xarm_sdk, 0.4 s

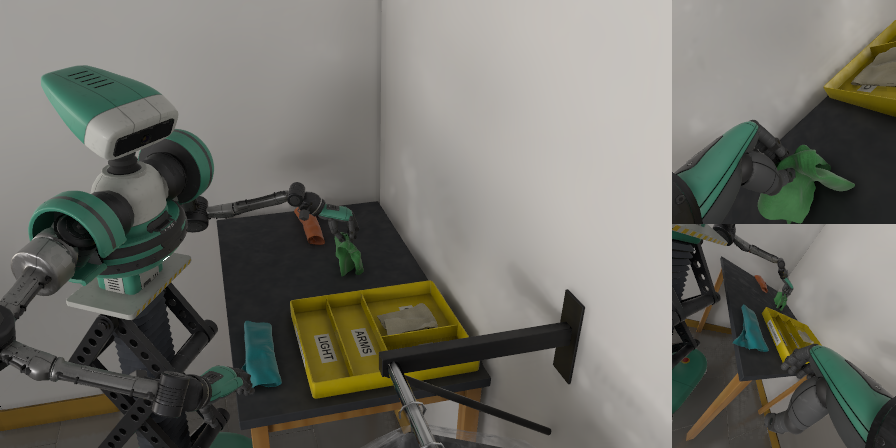R 381 -295 145, 3 26 -97, 14 96 26, 68, tips 15 5 125, 21 88 125, 4 89 126, -13 89 122, -27 89 109. L 401 499 101, 27 10 -96, -91 -31 -29, 1, tips 15 -34 124, 21 -50 125, 3 -50 126, -13 -47 122, -27 -48 110. Base. Camera 923 -1144 1069, -29 84 -47, 95 31 -3
right.set_servo_cartesian([381.0, -294.8, 145.0, 164.8, -0.2, 171.8])
right.set_gripper_position(605)
right.move_thumb(14.6, 5.0, 124.5)
right.move_index(20.9, 87.9, 125.5)
right.move_middle(4.2, 88.7, 125.9)
right.move_ring(-12.6, 88.9, 121.6)
right.move_little(-27.3, 88.9, 109.3)
left.set_servo_cartesian([400.5, 498.8, 100.6, -163.0, 0.3, -71.0])
left.set_gripper_position(6)
left.move_thumb(15.2, -34.4, 124.5)
left.move_index(20.8, -50.4, 125.3)
left.move_middle(3.3, -49.8, 125.8)
left.move_ring(-13.1, -47.0, 122.0)
left.move_little(-27.3, -48.5, 109.7)
base.move(0.0, 0.0, 0.0)

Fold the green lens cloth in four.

right.set_servo_cartesian([381.1, -294.8, 145.0, 164.8, -0.2, 171.8])
right.set_gripper_position(606)
right.move_thumb(14.7, 4.9, 124.5)
right.move_index(20.9, 88.1, 125.5)
right.move_middle(4.2, 88.9, 125.9)
right.move_ring(-12.6, 88.2, 121.6)
right.move_little(-27.6, 90.7, 109.2)
left.set_servo_cartesian([370.6, 481.3, 74.3, -160.4, 0.0, -71.0])
left.set_gripper_position(0)
left.move_thumb(16.8, -49.2, 119.8)
left.move_index(20.1, -41.9, 121.8)
left.move_middle(3.9, -46.5, 123.5)
left.move_ring(-12.9, -46.6, 121.9)
left.move_little(-27.3, -48.4, 109.7)
